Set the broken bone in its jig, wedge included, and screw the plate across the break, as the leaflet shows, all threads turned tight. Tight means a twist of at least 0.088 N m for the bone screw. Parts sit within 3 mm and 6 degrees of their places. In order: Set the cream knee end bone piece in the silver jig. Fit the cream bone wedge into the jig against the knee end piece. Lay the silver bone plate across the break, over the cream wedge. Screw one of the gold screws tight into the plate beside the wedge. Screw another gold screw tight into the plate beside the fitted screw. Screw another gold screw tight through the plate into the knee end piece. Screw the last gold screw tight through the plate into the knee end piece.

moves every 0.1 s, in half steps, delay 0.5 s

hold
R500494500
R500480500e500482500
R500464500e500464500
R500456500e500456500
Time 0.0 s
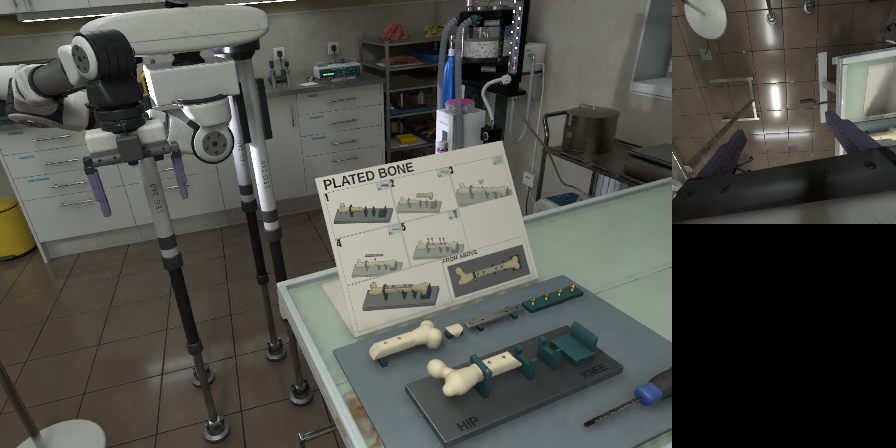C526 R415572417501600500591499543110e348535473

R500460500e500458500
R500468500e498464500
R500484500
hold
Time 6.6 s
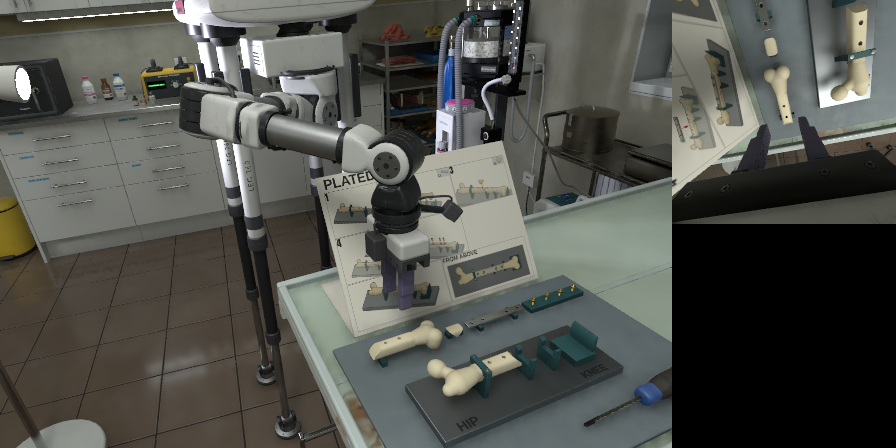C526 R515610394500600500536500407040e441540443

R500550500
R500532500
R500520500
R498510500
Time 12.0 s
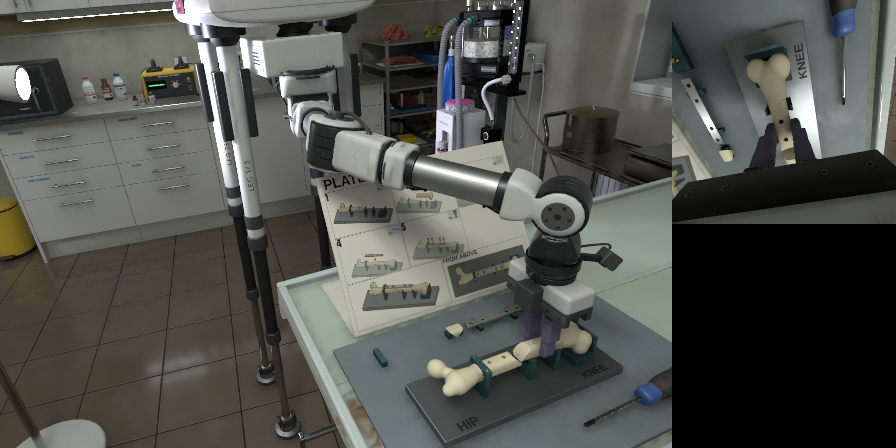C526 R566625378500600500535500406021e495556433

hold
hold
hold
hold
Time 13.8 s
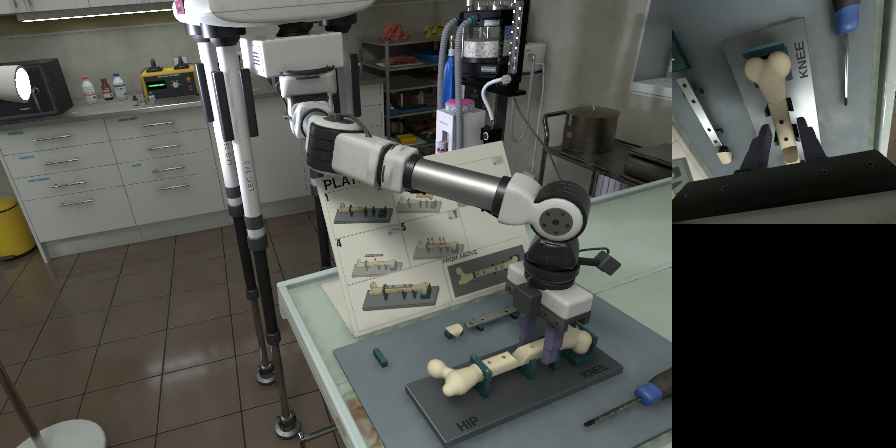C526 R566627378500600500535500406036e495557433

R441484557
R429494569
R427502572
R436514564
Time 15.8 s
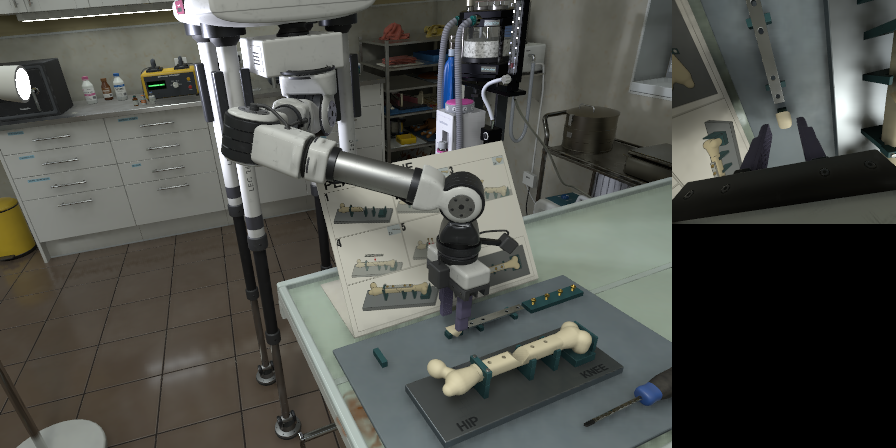C526 R541631404499600500535500406036e459550435

hold
R500500500500500500483
hold
hold
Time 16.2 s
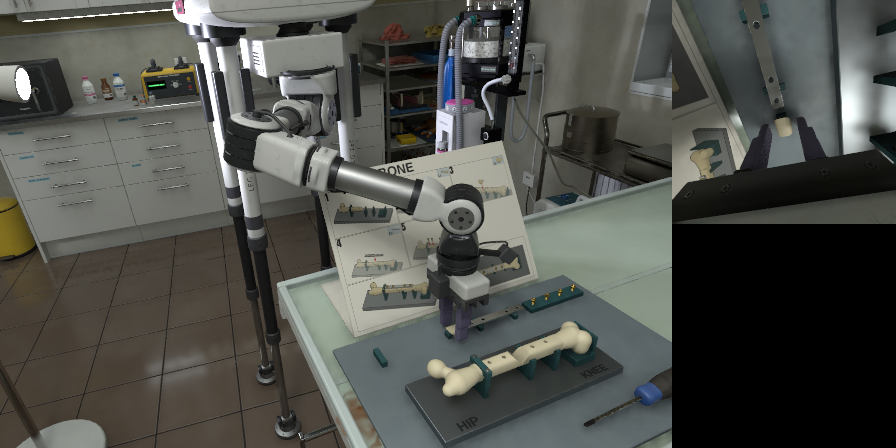C526 R541636403499600500535500406036e460553434

hold
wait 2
R500500500500500500497
hold
hold
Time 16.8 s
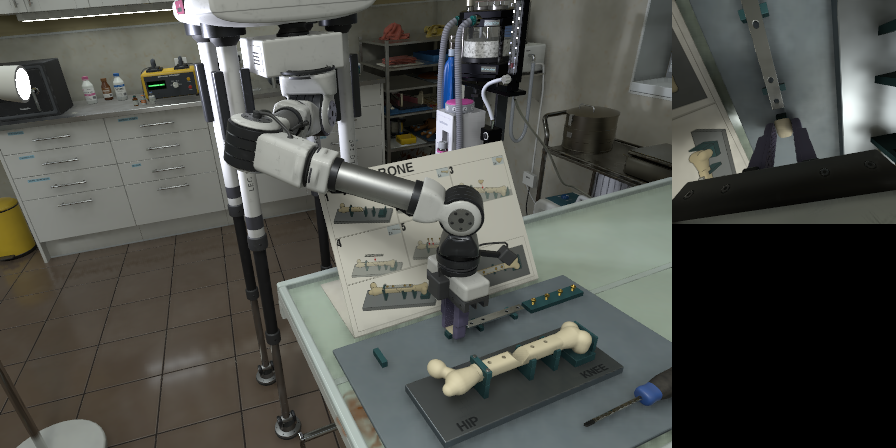C526 R541636403499600500535500406021e460553434

R500488500
R500474500
R503456495
R506444491
R511442482
R516450473
R522462462
R526472453
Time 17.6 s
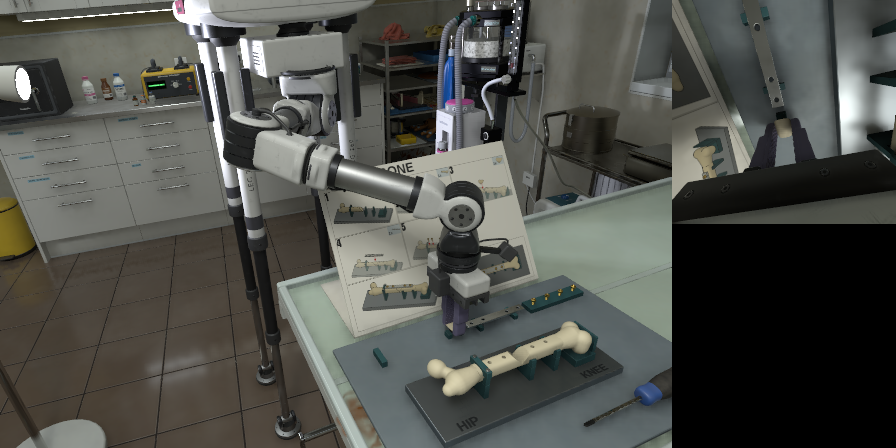C526 R541634403499600500535500406021e460552434

R535484443
R541492432
R545502423
R545508423
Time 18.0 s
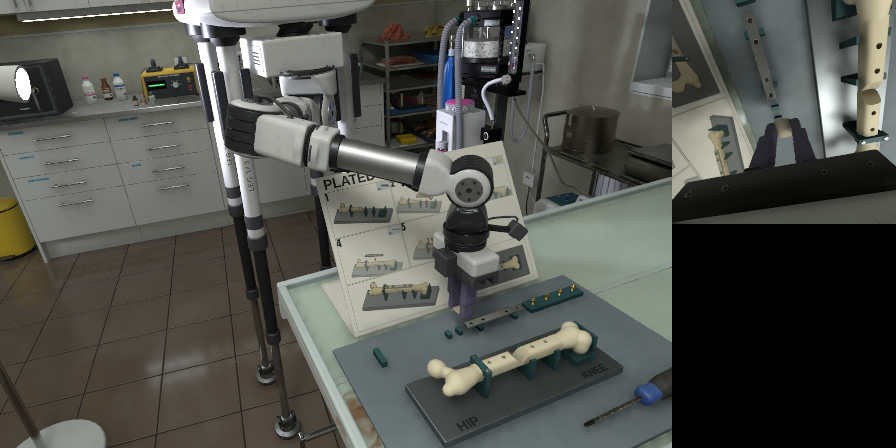C526 R543622400499600500535500406021e462547435

R533514443
R518514466
R507510484
hold
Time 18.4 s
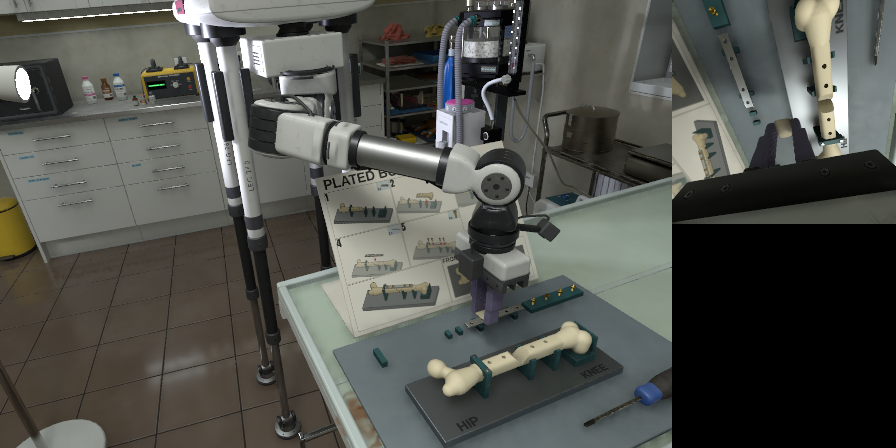C526 R550618388499600500535501406021e474548433

hold
hold
R498502500
R498506500
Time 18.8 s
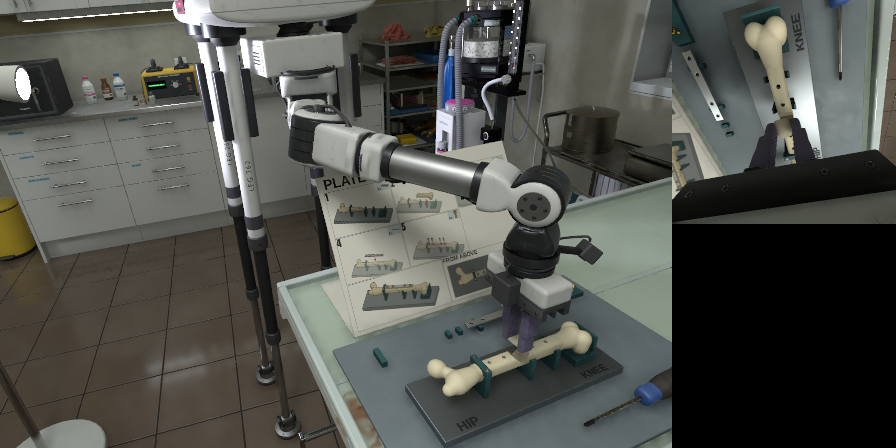C526 R557620376499600501535501406021e488553432

R498510500
R500512500
R500512500
R500512500
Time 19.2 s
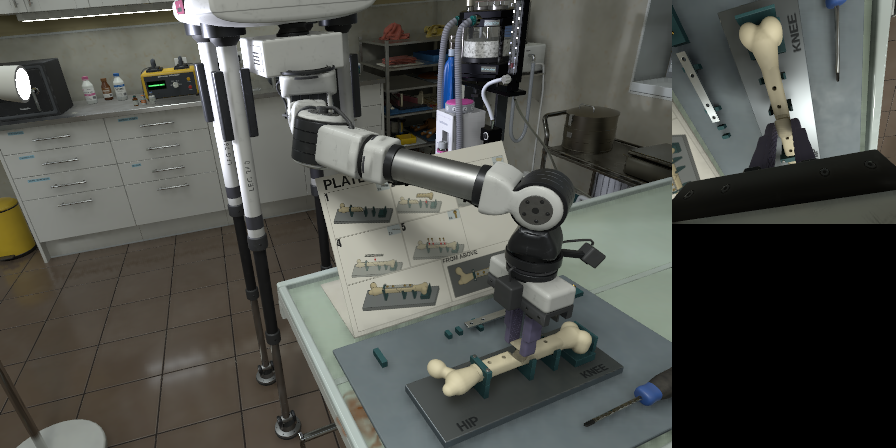C526 R557621375499600500535500406021e489553432

R500510502
R500508502
R500506500
hold
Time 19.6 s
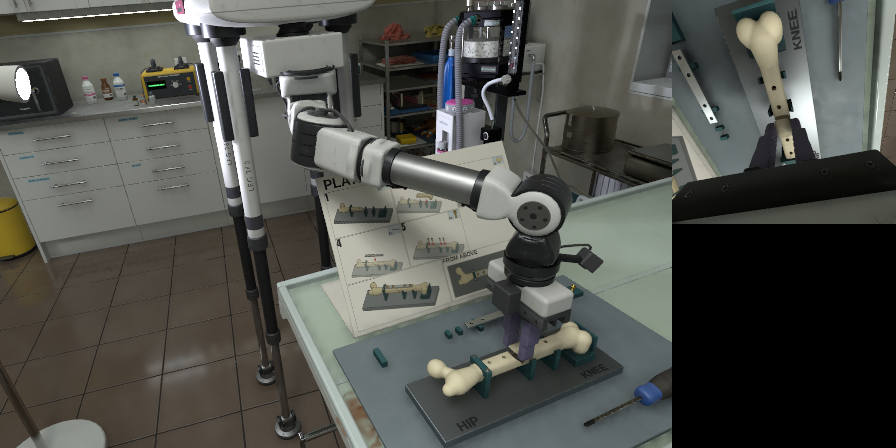C526 R557623375499600500535500406021e488554432

R500506500
R500500500
hold
hold
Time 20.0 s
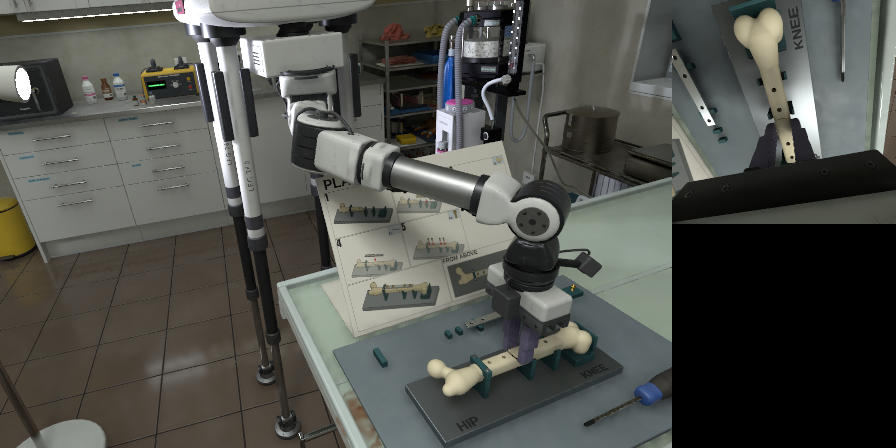C526 R557625375499600500535500406021e488555432

hold
hold
hold
R500500500500500500505
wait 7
R500488500
R501478504500500500504
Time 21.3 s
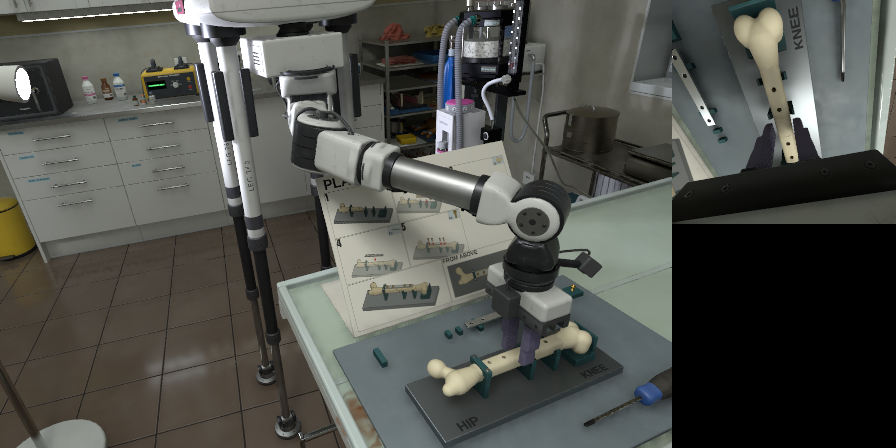C526 R557625375499600500535500406026e488555432

R502472524
R504476546
R507482574
R510492594
R511500598
R510508592
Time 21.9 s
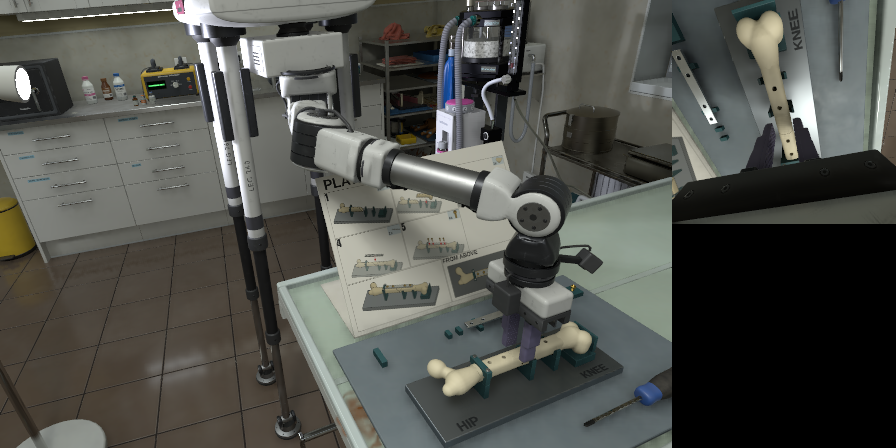C526 R557622376499600500535500406026e487553432

R508516578
R505526564
R504538548
R504546532
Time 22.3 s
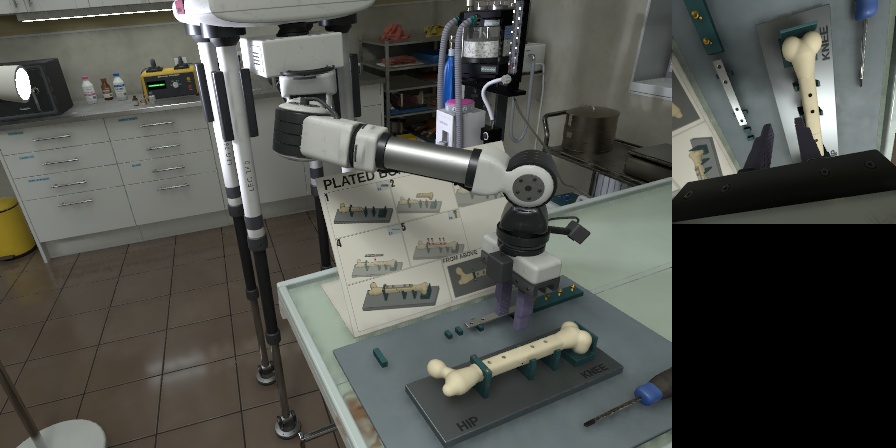C526 R559618390499600499535500406030e480549432

R503542518
R501534508
R500520502
hold
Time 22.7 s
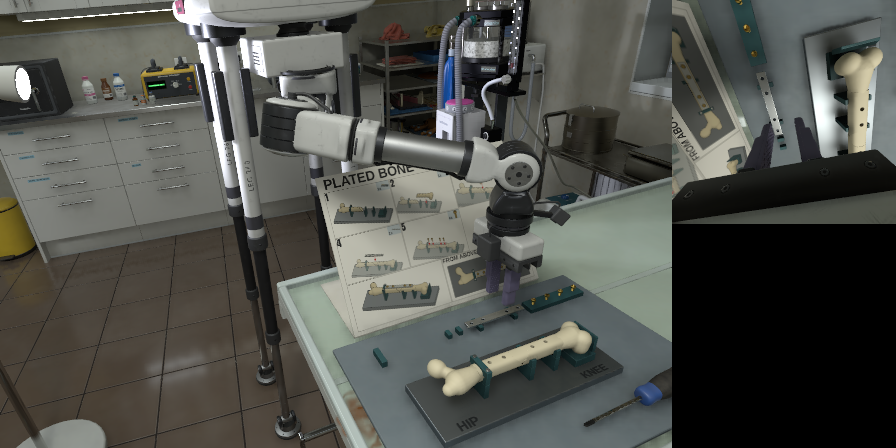C526 R561622407499600499535500406030e476547433

hold
R500500500
R500502500
R500510500
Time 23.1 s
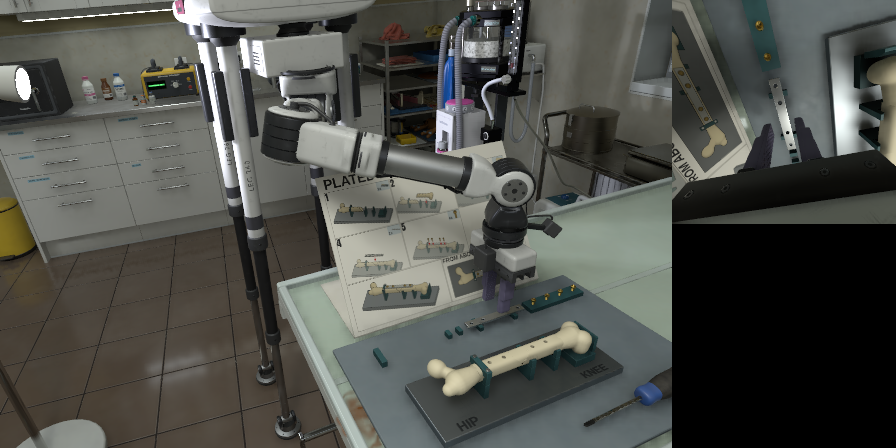C526 R562630412499600500535500406030e477551432

R502520498
R502524498
R502522500
R500512500
hold
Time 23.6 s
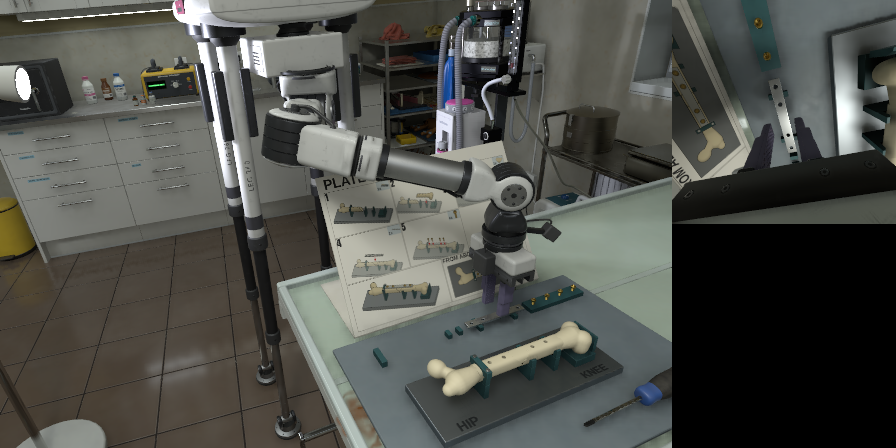C526 R562631412499600500535500406030e477552432

hold
R500500500500500498480
hold
hold
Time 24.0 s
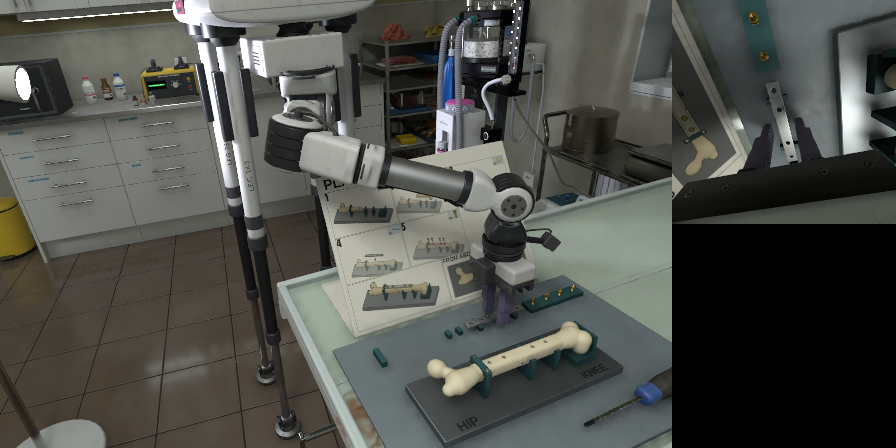C526 R562636411499600500535500406030e478554432

hold
R500500500500498500494
hold
hold
hold
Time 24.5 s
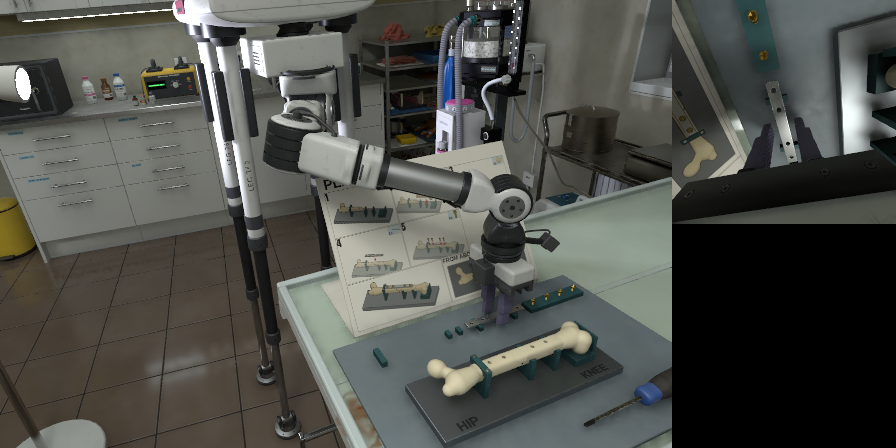C526 R562636411500600500535500406024e477554432

R500488500
R500474500
R499456496
R496444491
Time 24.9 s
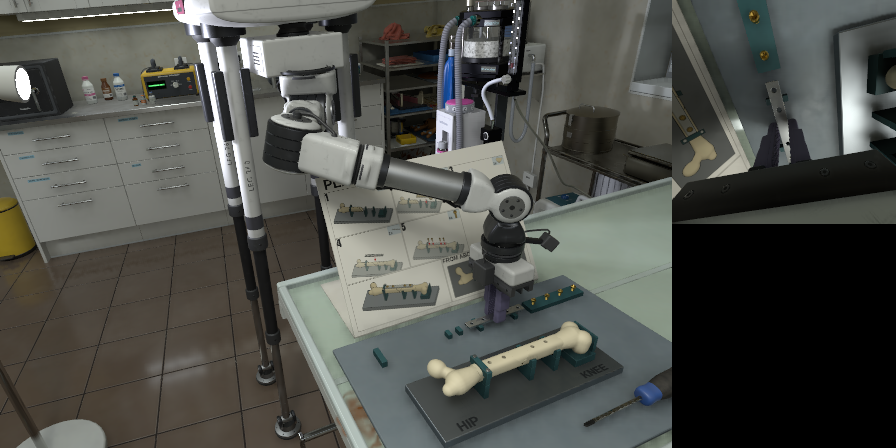C526 R562636411500600500536500407014e477554432

R497442480502502502500
R494448468
R493460459500500500500
R491470451
R489482439
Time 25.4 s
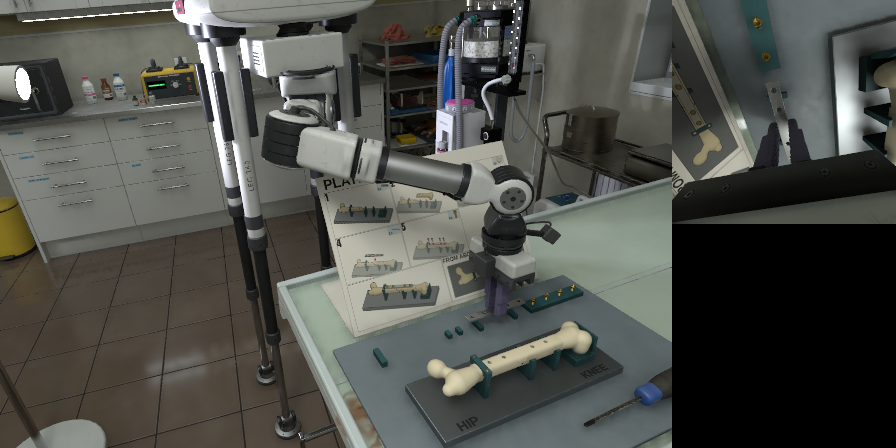C526 R562629411500600500536500407014e476550432

R487492429
R486500419
R485502415
R486504433
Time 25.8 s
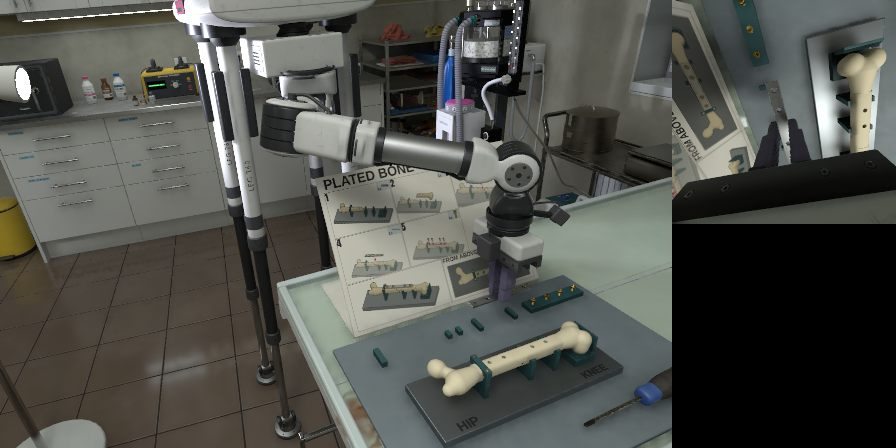C526 R561620405500600500536501407014e476547433

R493508461
R497506482
hold
hold
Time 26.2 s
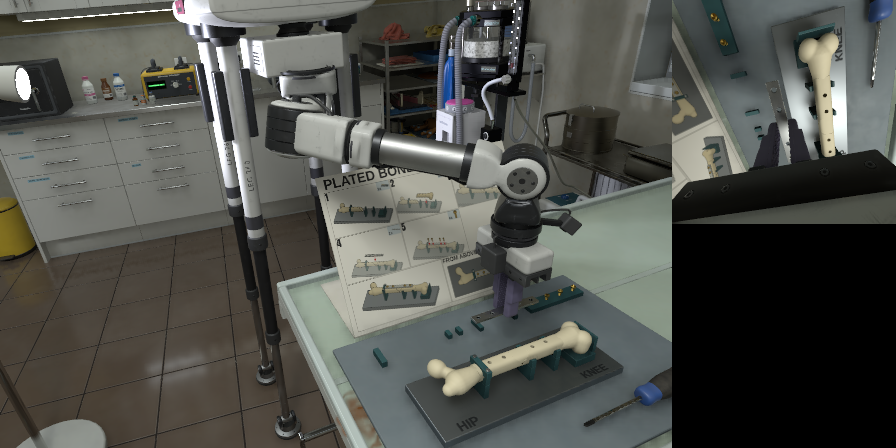C526 R558618390500600501536501407014e479549433

hold
R503500491
R505502485
R509508480
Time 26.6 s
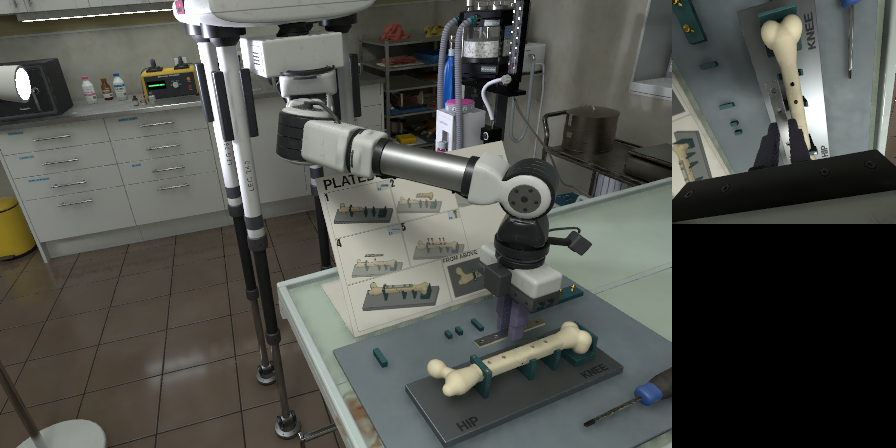C526 R556619380500600500536500407014e483551432

R508512476
R505516483
R503514491
R502508498
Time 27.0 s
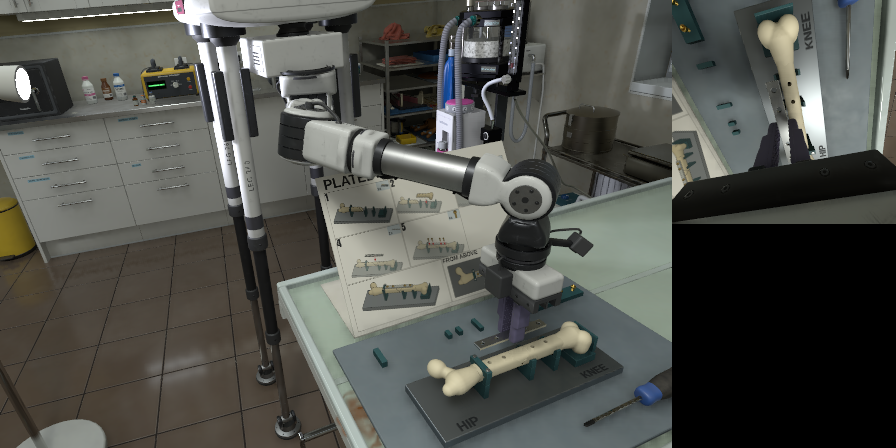C526 R556619379500600500536500407014e483551432

hold
hold
hold
R500502502
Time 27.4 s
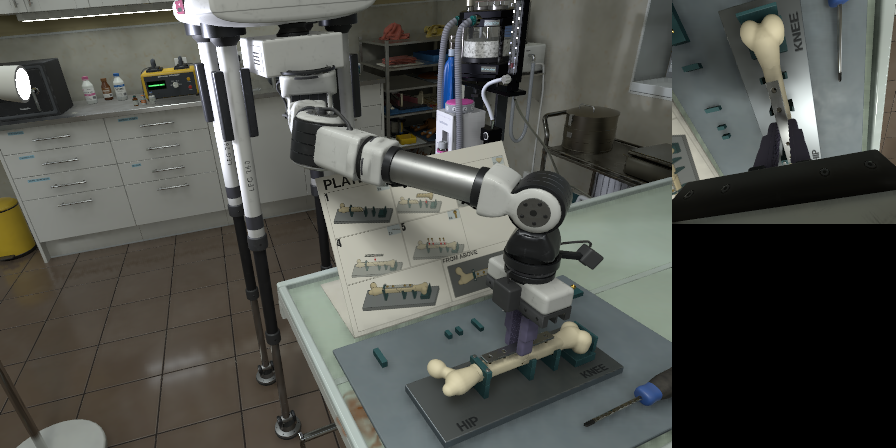C526 R557622375499600500535501407014e488554432

R500504502
R500504500
R502504500
R502504500
R500504500
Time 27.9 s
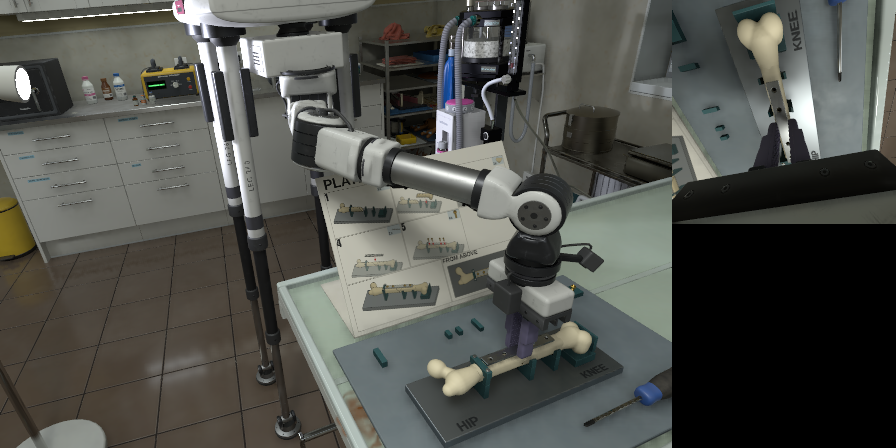C526 R557623375499600500536500407014e489554432

R500506500
R500500500
hold
hold
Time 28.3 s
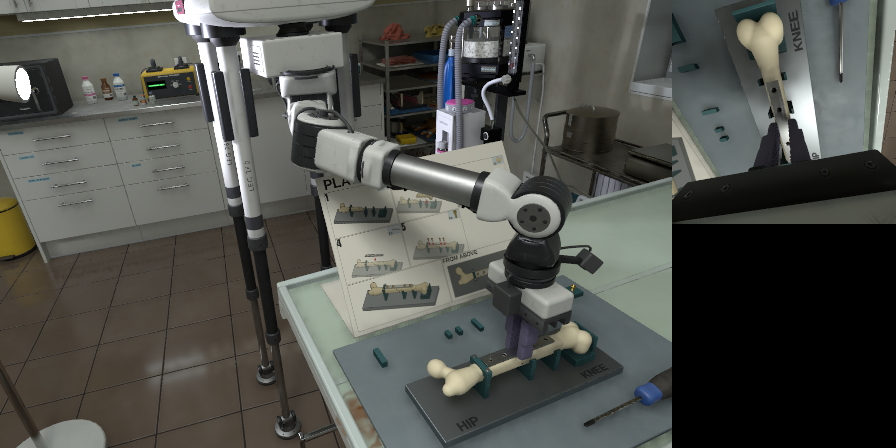C526 R557623375500600500535500407014e489555432

hold
hold
hold
R500500500500500500510
R500500500500500500508
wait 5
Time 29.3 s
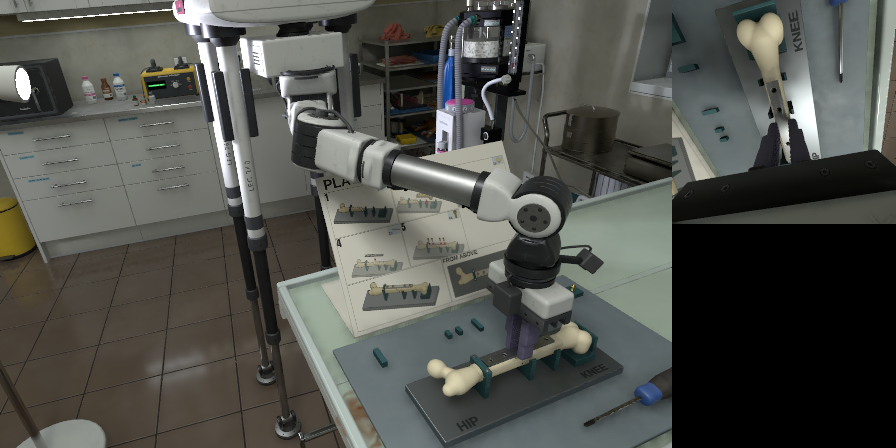C526 R557623375500600500535500407014e489555432

hold
R500490502
R503478506500498500496
R512474522500490500500
R522476543500484500500
R536484567500480500500
R546492585500476500500
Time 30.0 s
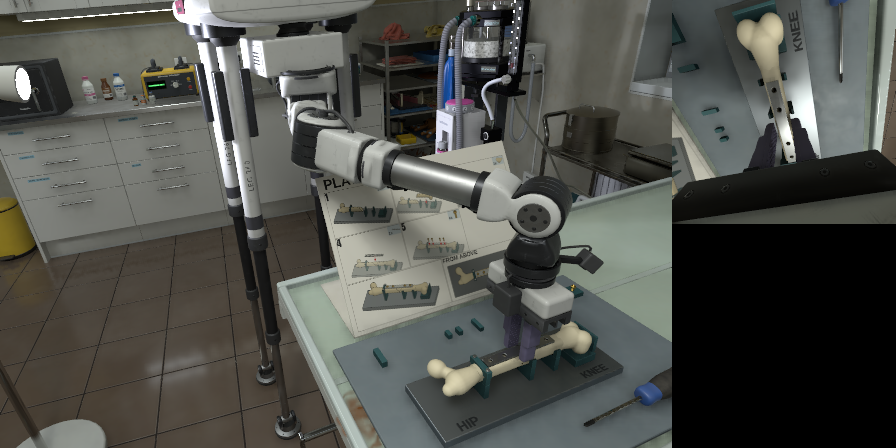C526 R557623375500600500536500407022e489555432

R551496595502474500500
R551498595502474500500
R549502591502474500500
R545506583500474500500
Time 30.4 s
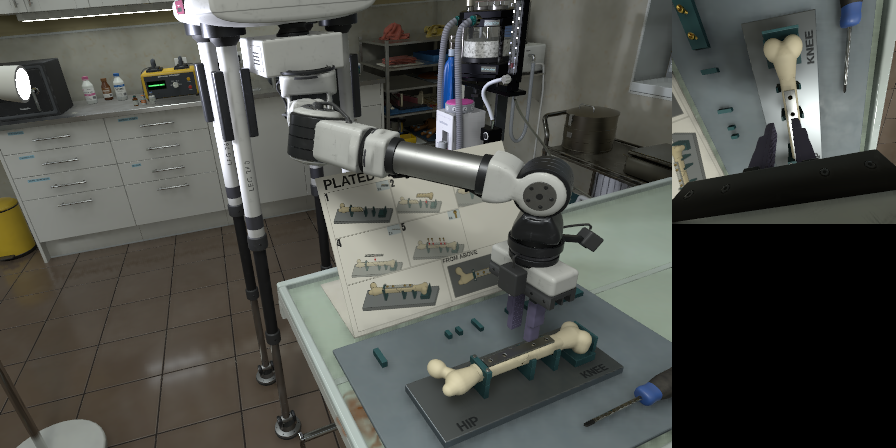C526 R561618382500600500543500410018e487552432

R539514572500476500500
R533522561500476500500
R524532544502478500500
R518538531502482500500
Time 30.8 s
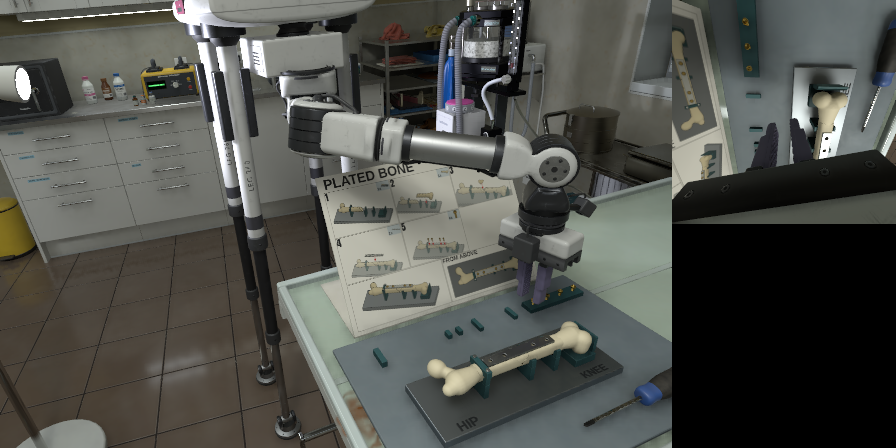C526 R572617401500600500560500420018e488549433

R509538517500490500500
R505532507500496500500
R500518502
R500506500
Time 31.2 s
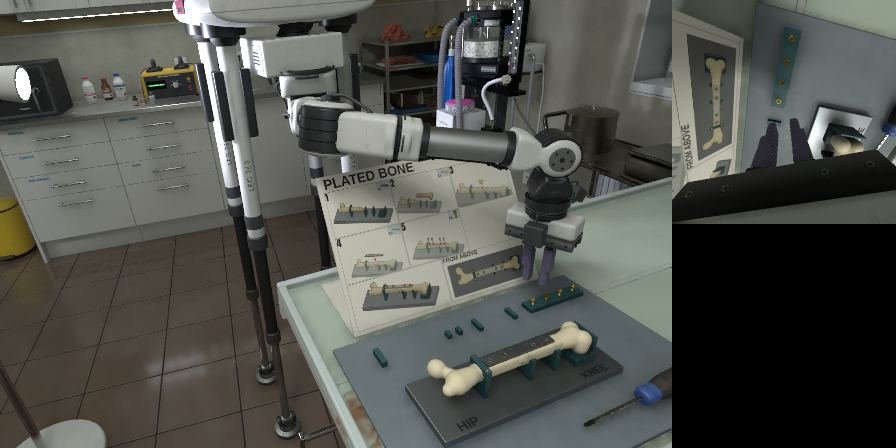C526 R581622417500600500575500433018e493550433

hold
hold
R500506500
R500514500
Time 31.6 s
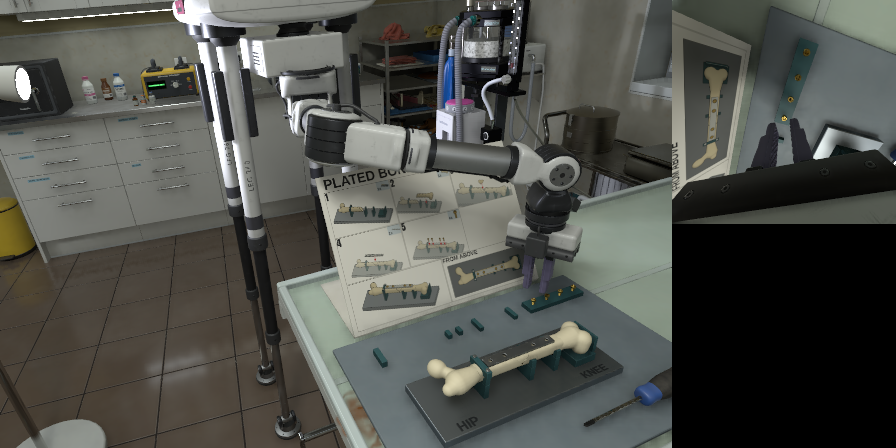C526 R582628419500600500578500437018e494553433

R500522500
R500526500
R500524500
R500516498
R500508498
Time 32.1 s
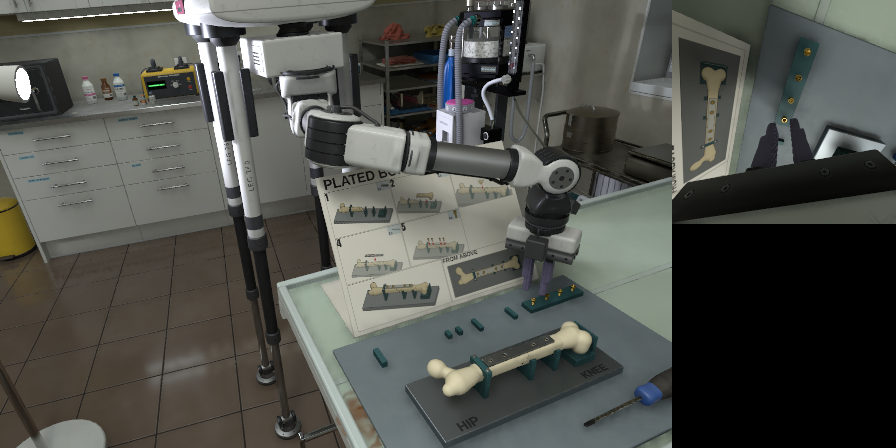C526 R582629419500600500578500437018e495554433

hold
hold
R500500500500500500482
hold
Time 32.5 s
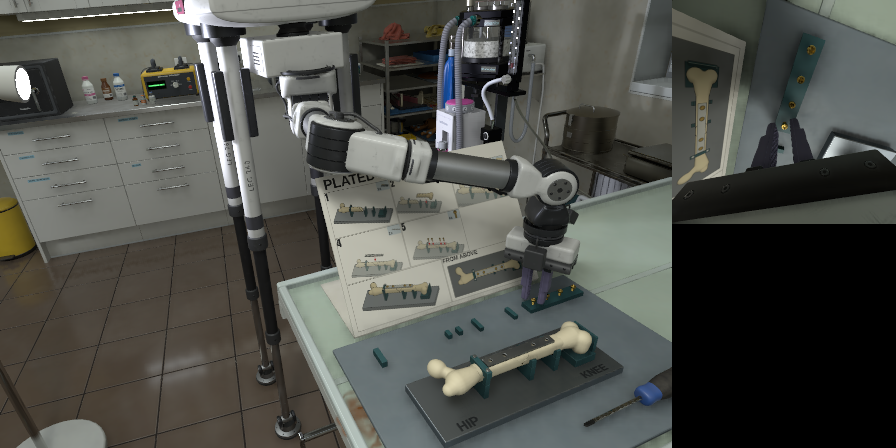C526 R582634419500600500578500437018e495557433

hold
hold
hold
hold
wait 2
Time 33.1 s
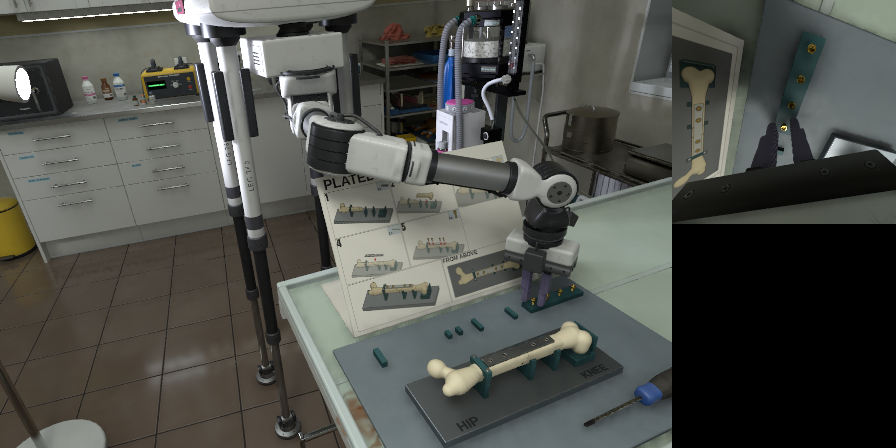C526 R582635419500600500578500437018e495557433

R500490500
R500478500500498500500
R500458500500494500500
R498444498500486500500
R495438493500474500500
R489440484500462500500
R483448473500456502500
